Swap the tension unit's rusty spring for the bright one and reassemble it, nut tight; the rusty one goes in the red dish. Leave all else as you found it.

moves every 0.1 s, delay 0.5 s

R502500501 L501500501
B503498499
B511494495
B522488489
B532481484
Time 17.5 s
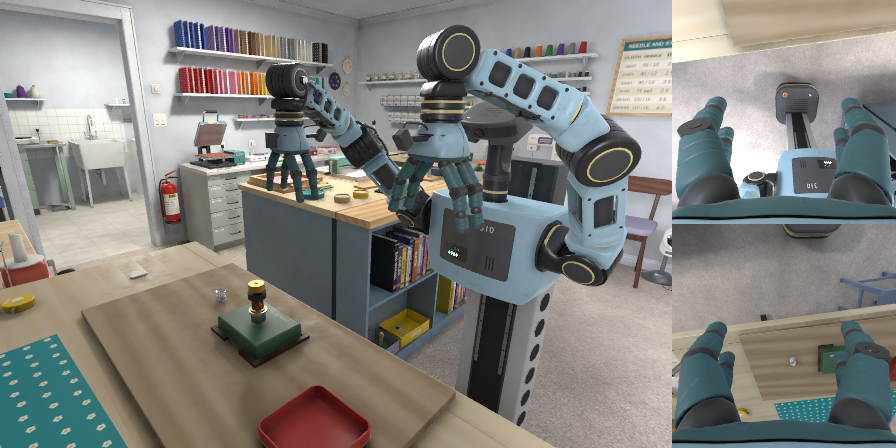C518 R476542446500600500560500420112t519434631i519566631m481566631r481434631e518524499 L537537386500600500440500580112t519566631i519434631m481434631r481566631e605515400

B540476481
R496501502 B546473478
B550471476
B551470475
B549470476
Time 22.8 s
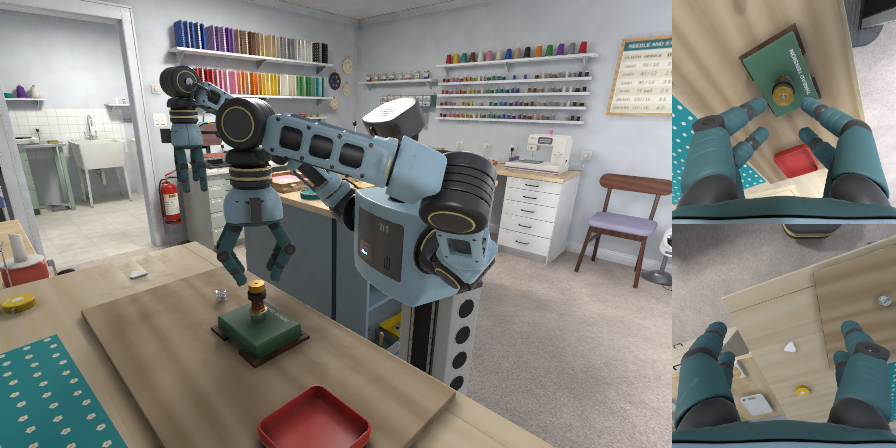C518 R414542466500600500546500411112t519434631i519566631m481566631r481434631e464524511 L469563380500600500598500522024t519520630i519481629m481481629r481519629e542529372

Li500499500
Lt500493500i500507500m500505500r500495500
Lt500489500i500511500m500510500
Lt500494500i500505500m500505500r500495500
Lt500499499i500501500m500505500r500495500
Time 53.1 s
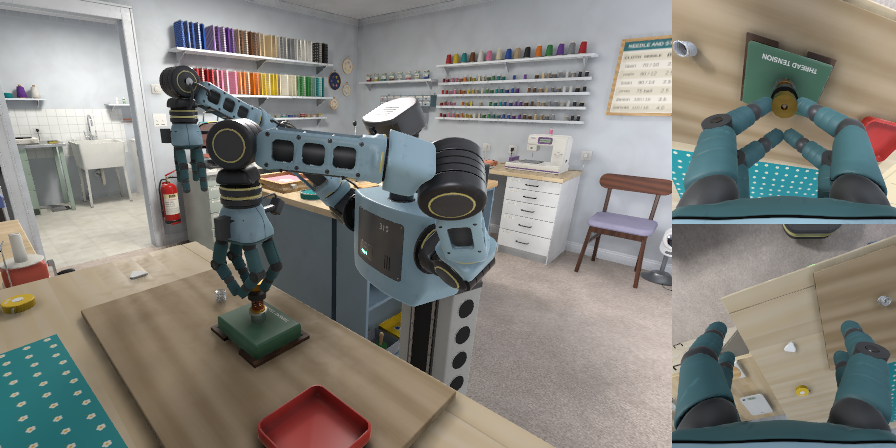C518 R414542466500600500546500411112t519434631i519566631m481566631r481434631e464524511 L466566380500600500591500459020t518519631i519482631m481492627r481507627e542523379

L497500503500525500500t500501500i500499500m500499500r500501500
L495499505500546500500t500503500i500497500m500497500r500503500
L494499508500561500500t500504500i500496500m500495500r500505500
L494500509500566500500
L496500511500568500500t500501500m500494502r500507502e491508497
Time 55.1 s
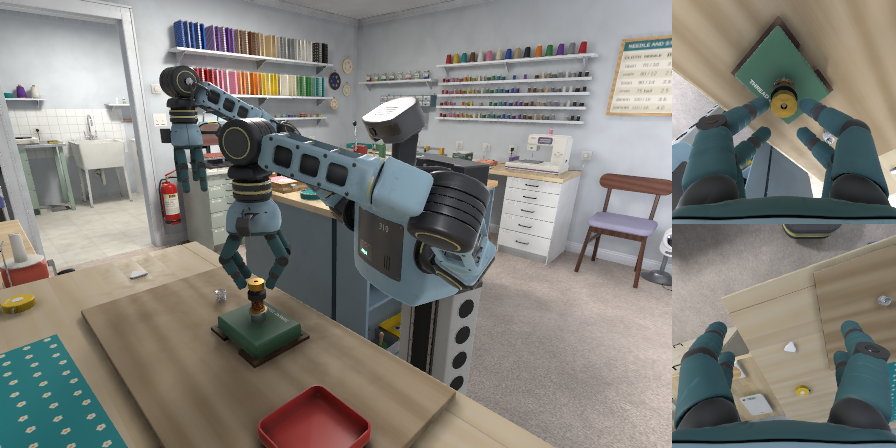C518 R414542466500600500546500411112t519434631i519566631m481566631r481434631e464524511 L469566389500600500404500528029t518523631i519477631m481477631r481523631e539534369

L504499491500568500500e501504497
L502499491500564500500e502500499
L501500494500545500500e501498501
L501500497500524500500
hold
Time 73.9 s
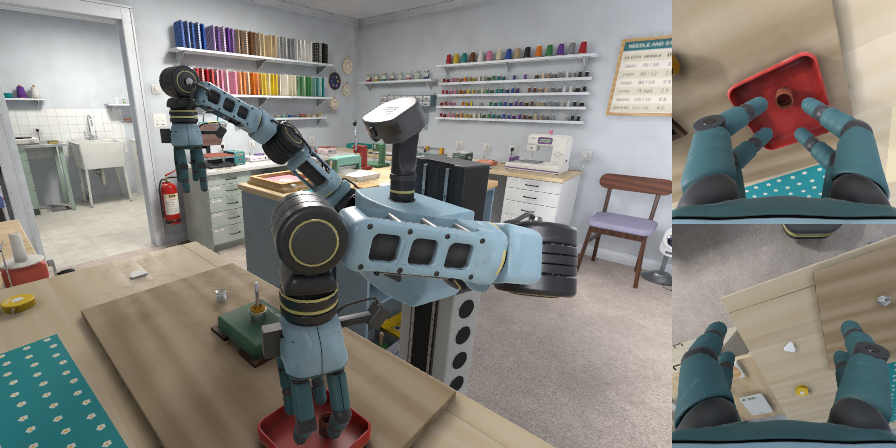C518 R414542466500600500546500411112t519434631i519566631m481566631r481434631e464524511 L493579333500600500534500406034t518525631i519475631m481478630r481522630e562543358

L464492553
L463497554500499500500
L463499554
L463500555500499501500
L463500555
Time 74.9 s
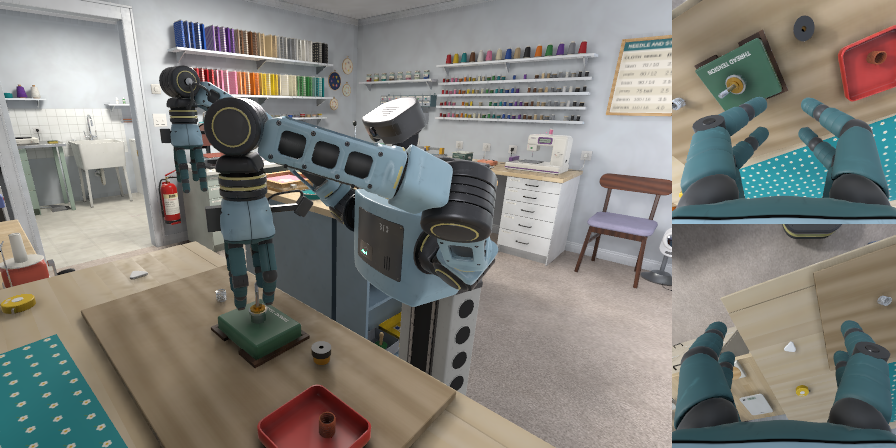C518 R414542466500600500546500411112t519434631i519566631m481566631r481434631e464524511 L465560372500600499536499407034t518525631i519475631m481475631r481525631e540529373

L464508553
L466517550500499501500
L472532541
L480543530501499501500
L489544517
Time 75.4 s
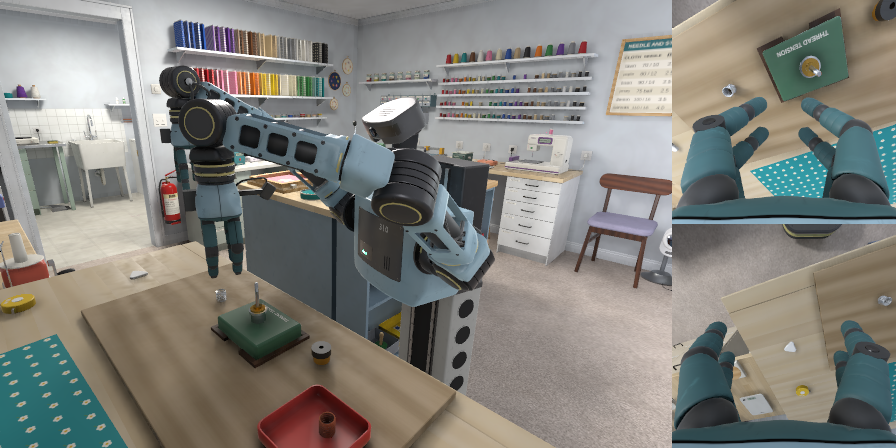C518 R414542466500600500546500411112t519434631i519566631m481566631r481434631e464524511 L449560396501600500538499407034t518525631i519475631m481475631r481525631e523528388

L496537508
L500523502
hold
hold
hold
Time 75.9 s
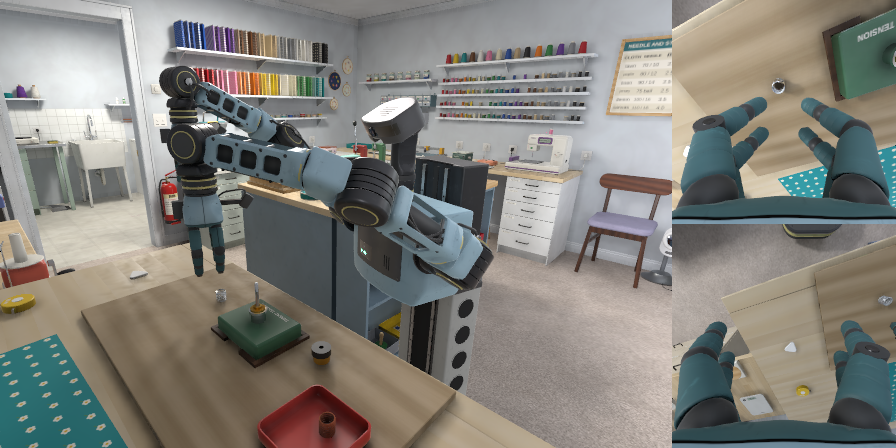C518 R414542466500600500546500411112t519434631i519566631m481566631r481434631e464524511 L439573411501600500539500408034t518525631i519475631m481475631r481525631e513534397

hold
hold
hold
hold
L502499499
hold
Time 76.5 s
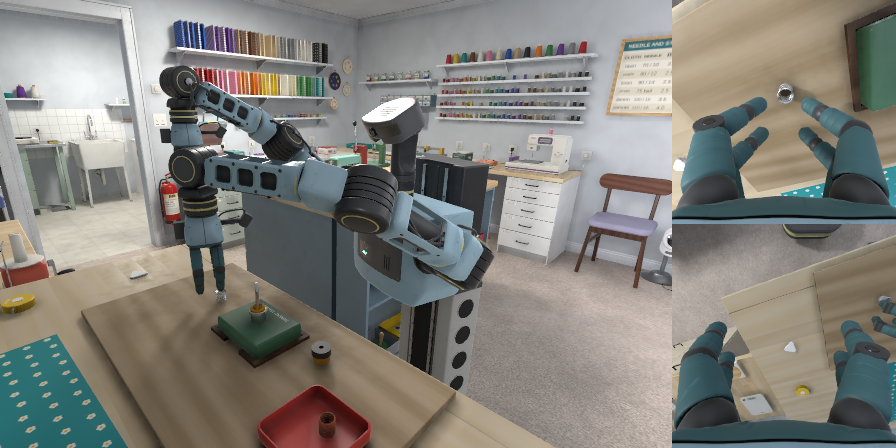C518 R414542466500600500546500411112t519434631i519566631m481566631r481434631e464524511 L439579411500600500539500408034t518525631i519475631m481475631r481525631e513535395

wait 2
L502508500
L503516500
L503520500
L502518500
L501512500
hold
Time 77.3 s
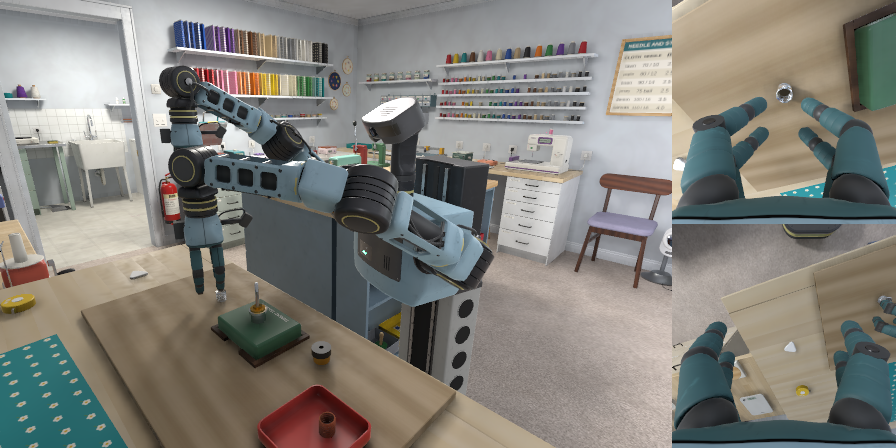C518 R414542466500600500546500411112t519434631i519566631m481566631r481434631e464524511 L439581411500600500539500408034t518525631i519475631m481475631r481525631e513535395

hold
hold
hold
Lt500489500i500511500m500511500r500489500
Lt500497499i500504499m500504499r500496499
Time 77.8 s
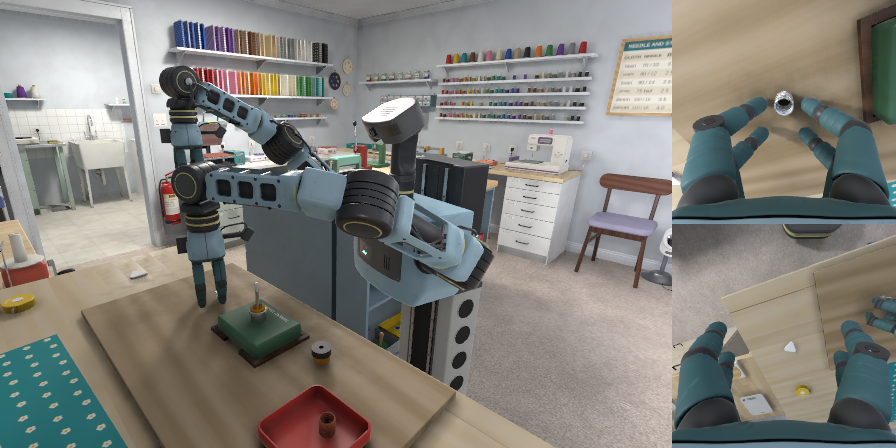C518 R414542466500600500546500411112t519434631i519566631m481566631r481434631e464524511 L439587411500600500539500408034t518525631i519475631m481475631r481525631e514536392

Lt500497500i500503500m500503500r500497500
Lt500495500i500504500m500504500r500496500
Lt500496501i500504501m500503501r500497501
Lt500495500m500504500r500496500
Lt500499500i500501500r500499500
Lt500496499i500505498m500504499r500496499
Lt500493497i500511496m500508497r500491497
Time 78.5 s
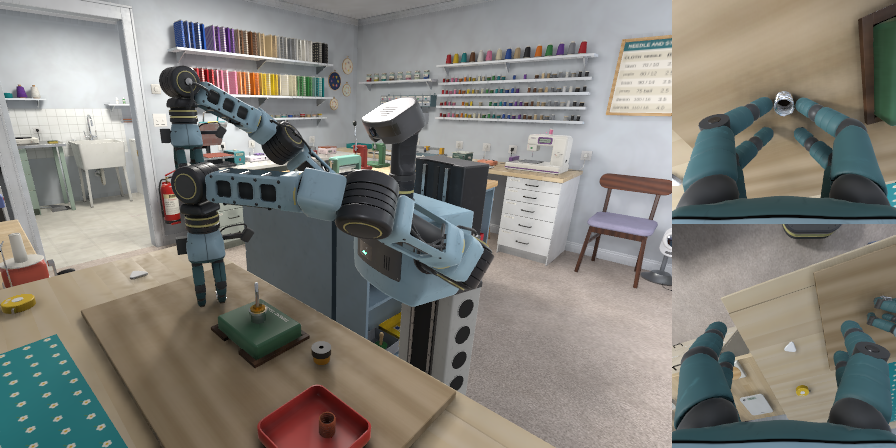C518 R414542466500600500546500411112t519434631i519566631m481566631r481434631e464524511 L439587411500600500539500408024t518520631i519480631m481480630r481520630e514536392

Lt500491496i500514494m500511495r500488495
L502494500i500513495m500509496r500491496
L502485500t500492497i500514495m500506498r500494498
L504472497
L509459492
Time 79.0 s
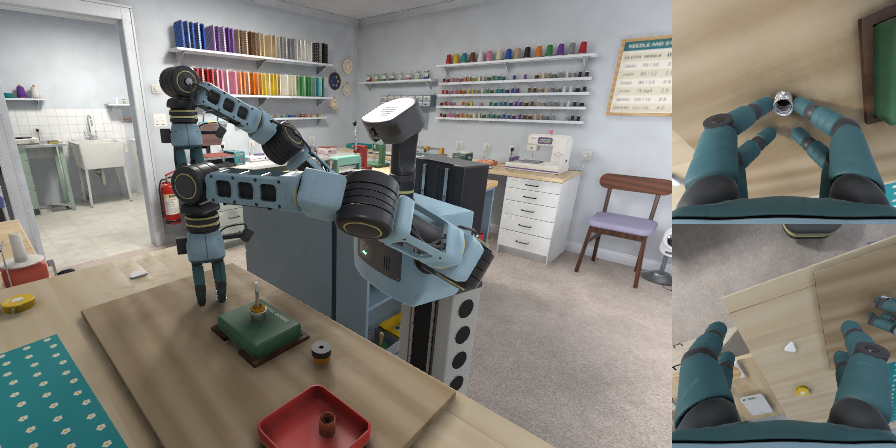C518 R414542466500600500546500411112t519434631i519566631m481566631r481434631e464524511 L439587411500600500539500408016t518516631i519483631m481485630r481515631e514536392

L516453484
L525456474
L532463466
L537471460e532485476
L540477457
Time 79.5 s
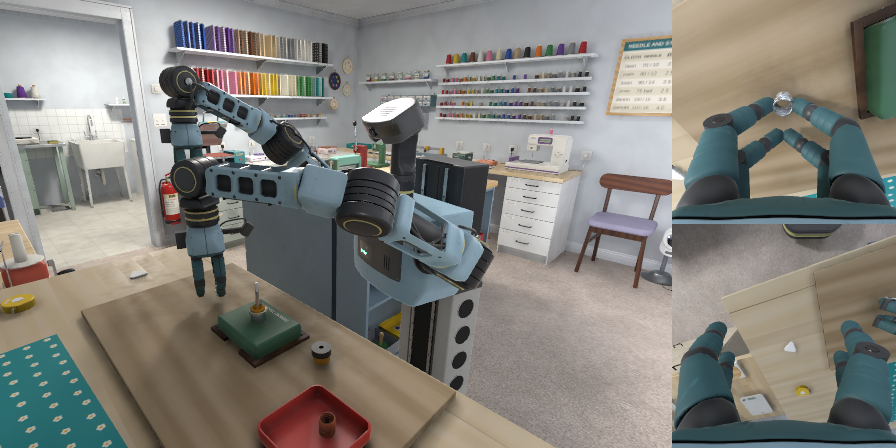C518 R414542466500600500546500411112t519434631i519566631m481566631r481434631e464524511 L440579410500600500539500408014t518514630i519484631m481493627r481506628e514534394

L541481456
L536487461
L529495469
L519500480
hold
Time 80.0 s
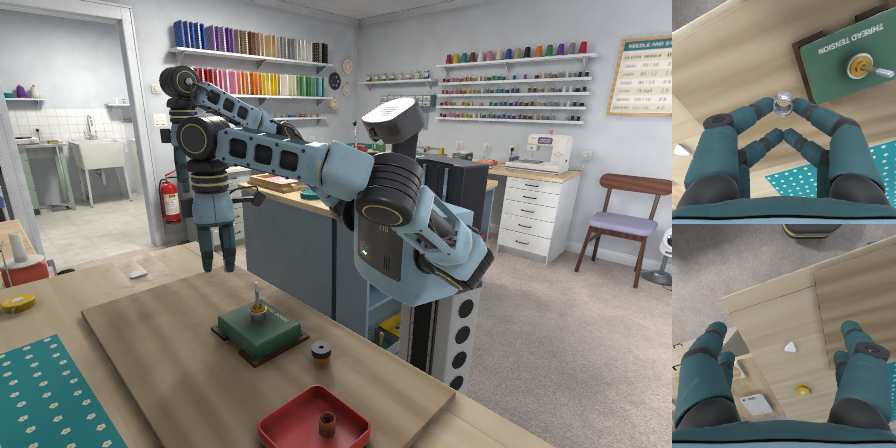C518 R414542466500600500546500411112t519434631i519566631m481566631r481434631e464524511 L452563395500600501539501408014t518514630i519484631m481493628r481506628e526527385

hold
L502500501
hold
hold
hold
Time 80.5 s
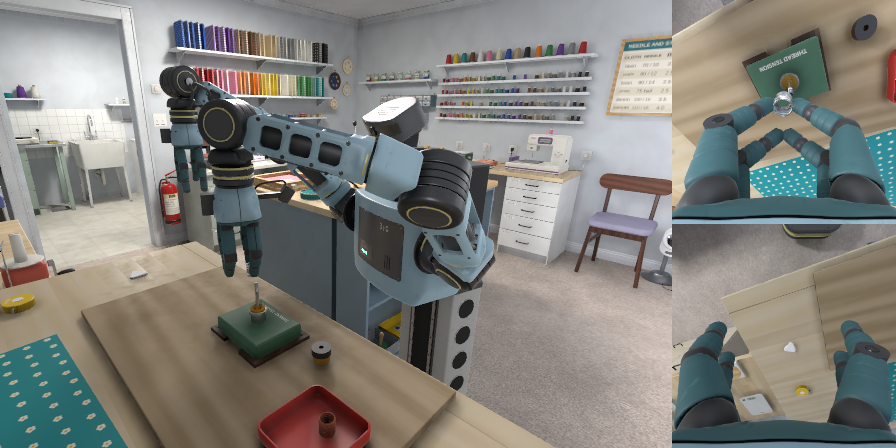C518 R414542466500600500546500411112t519434631i519566631m481566631r481434631e464524511 L463560382500600501539501408014t518514630i519484631m481493628r481506628e537527377

L501502500
L501506500
L501515500
L501523500
L501528500
L501528501
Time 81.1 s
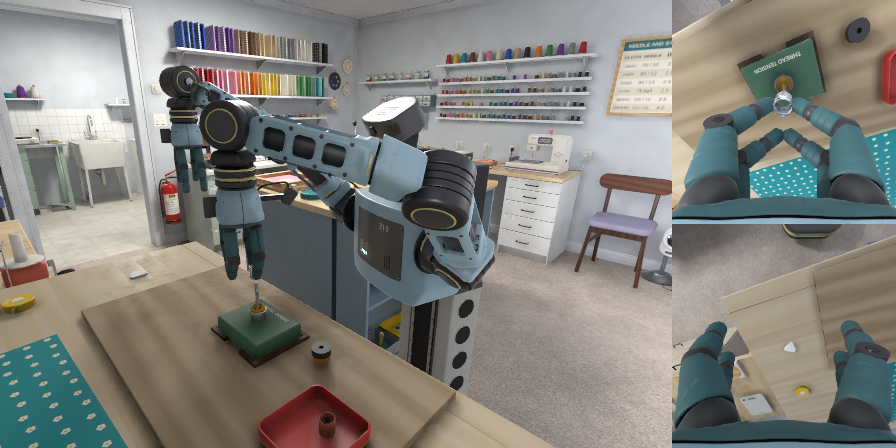C518 R414542466500600500546500411112t519434631i519566631m481566631r481434631e464524511 L463560382500600500539500408014t518514630i519484631m481493628r481506628e537527377

L501523501
L501515501
L501508501
hold
hold
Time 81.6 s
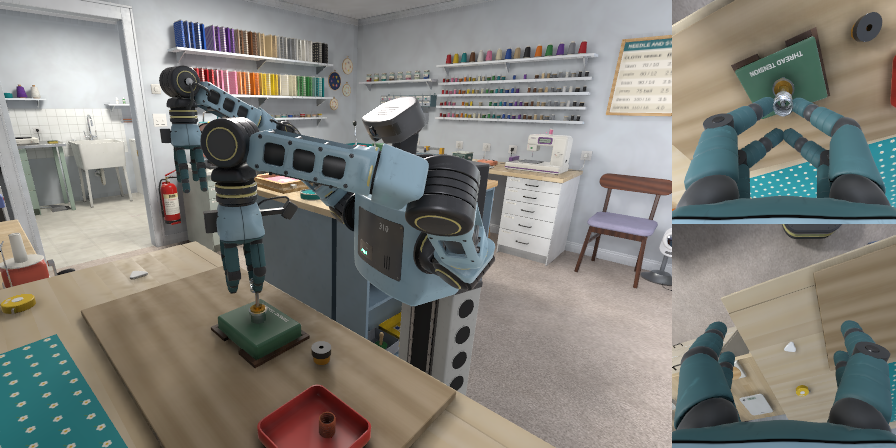C518 R414542466500600500546500411112t519434631i519566631m481566631r481434631e464524511 L463570382500600500539500408014t518514630i519484631m481493628r481506628e538530373

hold
hold
hold
Lt500492498i500515494
L501500501
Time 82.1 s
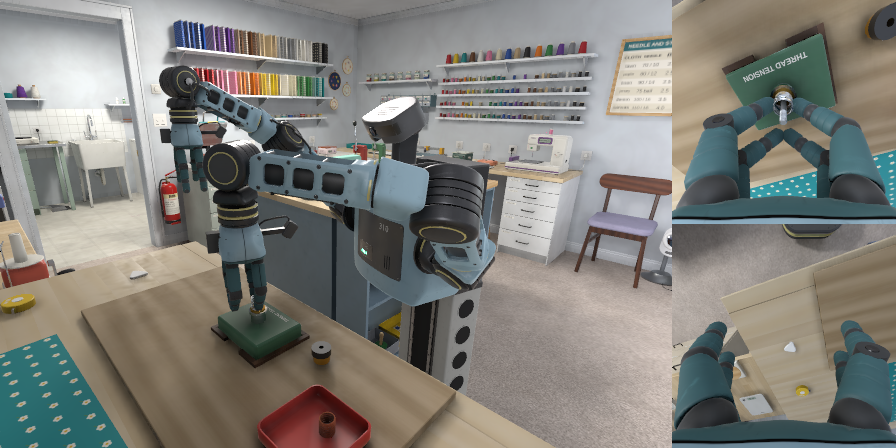C518 R414542466500600500546500411112t519434631i519566631m481566631r481434631e464524511 L463574382500600501539500408014t518514630i519484631m481493628r481506628e539531372

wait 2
L501500501499501500500t500496499i500507498m500501500r500499500
L501500501499503500500t500500499i500499500m500501500r500501500
L501499501t500502500i500498500m500498500r500502500
L501496501t500504500i500496500m500496500r500504500
L501487501t500510500i500490500m500487501r500513501
L501476501t500513500i500487500m500483502r500518502
